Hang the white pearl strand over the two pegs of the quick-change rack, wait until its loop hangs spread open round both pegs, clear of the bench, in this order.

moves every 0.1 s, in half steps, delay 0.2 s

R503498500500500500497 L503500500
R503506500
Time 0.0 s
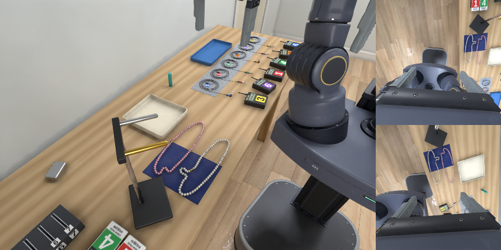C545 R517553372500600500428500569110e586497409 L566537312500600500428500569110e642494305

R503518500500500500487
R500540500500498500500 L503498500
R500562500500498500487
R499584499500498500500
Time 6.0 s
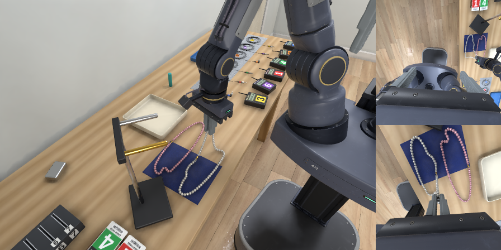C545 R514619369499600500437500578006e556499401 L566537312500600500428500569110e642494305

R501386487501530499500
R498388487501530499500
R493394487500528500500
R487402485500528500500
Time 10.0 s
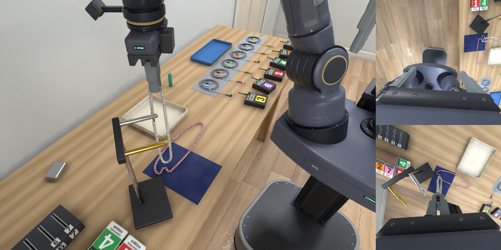C545 R482571350500600499511501599006e546502396 L566537312500600500428500569110e642494305

hold
hold
hold
hold
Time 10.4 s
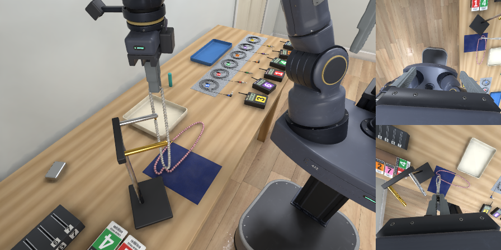C545 R482571350500600499511501599006e546502396 L566537312500600500428500569110e642494305

hold
hold
hold
hold
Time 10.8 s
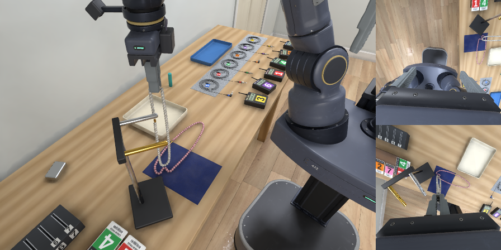C545 R482571350500600499511501599006e546502396 L566537312500600500428500569110e642494305

hold
hold
hold
hold
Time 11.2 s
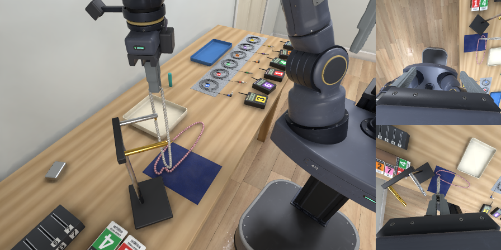C545 R482571350500600499511501599006e546502396 L566537312500600500428500569110e642494305

hold
hold
hold
hold
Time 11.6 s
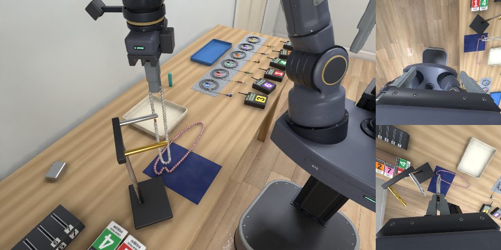C545 R482571350500600499511501599006e546502396 L566537312500600500428500569110e642494305

hold
hold
hold
hold
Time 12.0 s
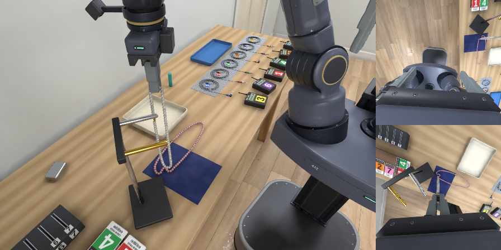C545 R482571350500600499511501599006e546502396 L566537312500600500428500569110e642494305

hold
hold
hold
hold
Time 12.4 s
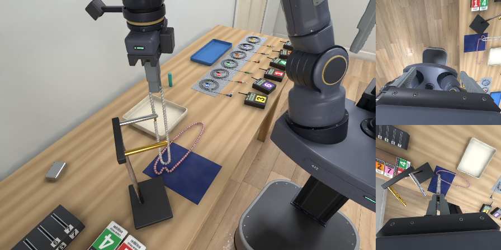C545 R482571350500600499511501599006e546502396 L566537312500600500428500569110e642494305

hold
hold
hold
hold
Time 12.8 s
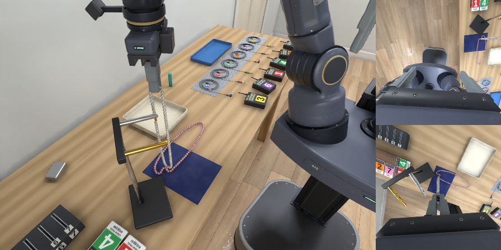C545 R482571350500600499511501599006e546502396 L566537312500600500428500569110e642494305

hold
hold
hold
R504498496
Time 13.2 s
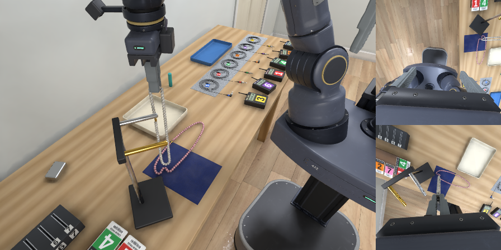C545 R482571350500600499511501599006e546502396 L566537312500600500428500569110e642494305

R505498489
R505498480
R505500472501502501500
R505500466
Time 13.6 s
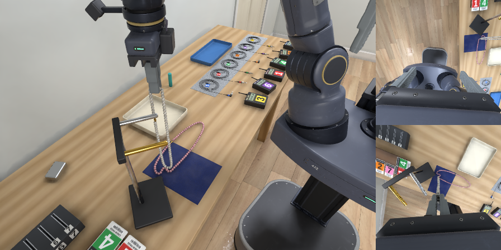C545 R483571349500600499511501599006e545502395 L566537312500600500428500569110e642494305

R505498463
R505502463
R502506463
R501508462500500500500
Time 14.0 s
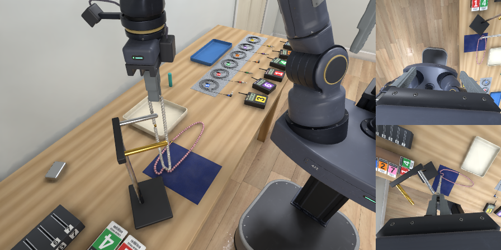C545 R483572341500600500511500599006e541503392 L566537312500600500428500569110e642494305

R502510460
R508510463
R518506464
R525502466
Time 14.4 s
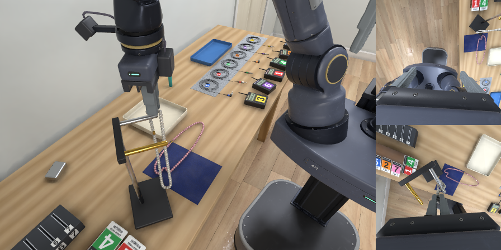C545 R483574333500600500511500599006e537505388 L566537312500600500428500569110e642494305

R529498464
R526498464
R522498460
R508498463
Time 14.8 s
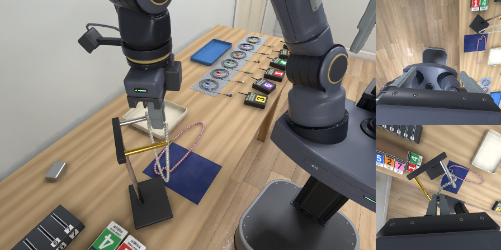C545 R486575327500600500511500599006e537505386 L566537312500600500428500569110e642494305

R495498468
R478498476
R463498487
R460500501
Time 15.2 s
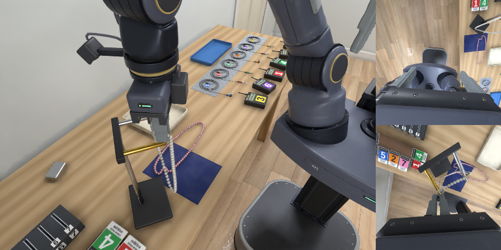C545 R488575319500600500511500599006e534507381 L566537312500600500428500569110e642494305

R466500515
R477500530
R485504538
R494510538
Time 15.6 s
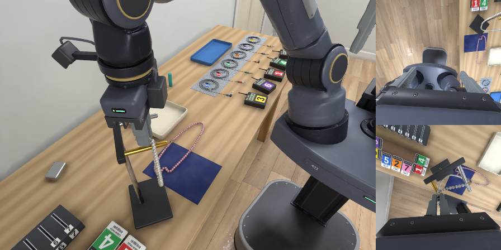C545 R480575318500600500511500599006e530510378 L566537312500600500428500569110e642494305

R498512531
R499510521
R502506513
R503502506
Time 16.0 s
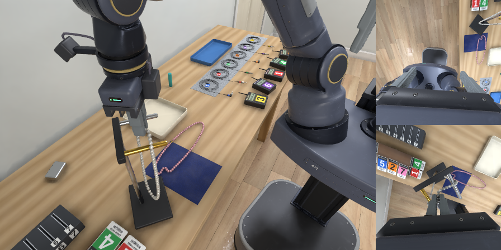C545 R477578326500600500511500599006e531509383 L566537312500600500428500569110e642494305

R503498503
hold
hold
hold
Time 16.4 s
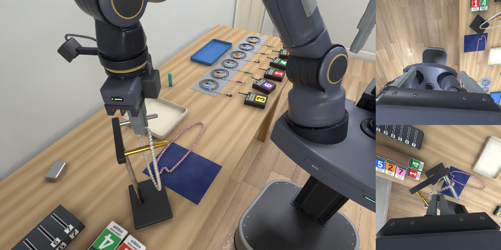C545 R477578327500600500511500599006e532509383 L566537312500600500428500569110e642494305

hold
hold
hold
hold
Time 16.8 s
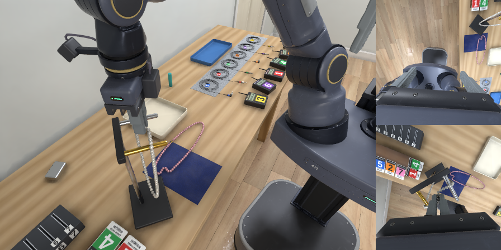C545 R477578327500600500511500599006e532509383 L566537312500600500428500570110e642494305

hold
hold
R503498500500500500520
hold
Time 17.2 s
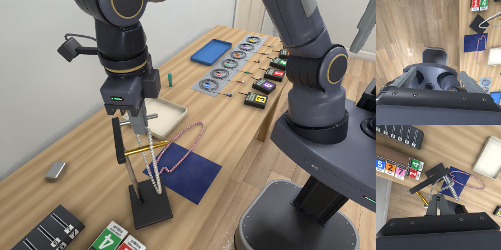C545 R477578327500600500511500599006e532509383 L566537312500600500428500570110e642494305

hold
hold
hold
hold
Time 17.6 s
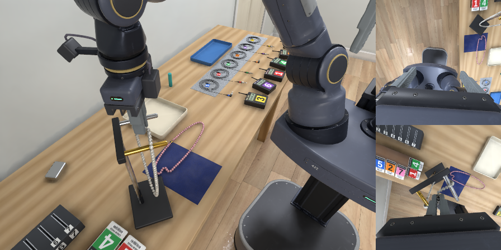C545 R477578327500600500511500599017e531509383 L566537312500600500428500569110e642494305

R503496500
R503486500e496504504
R503472500
R504452501
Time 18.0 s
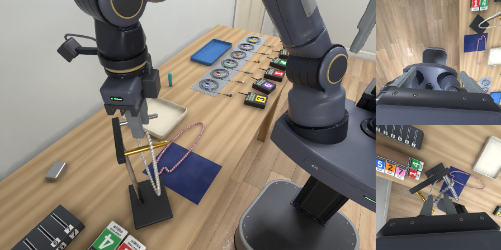C545 R477578327500600500511500599026e531509383 L566537312500600500428500569110e642494305

R509434503500500500524
R519424507
R531416514500500500540
R546410522500500500540
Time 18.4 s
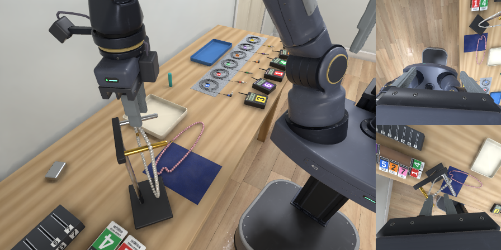C545 R478567328500600500511500599026e534508384 L566537312500600500428500569110e642494305

R549414525500500500540
R539434520500500500540
R526460511500500500540
R513484504501500499540
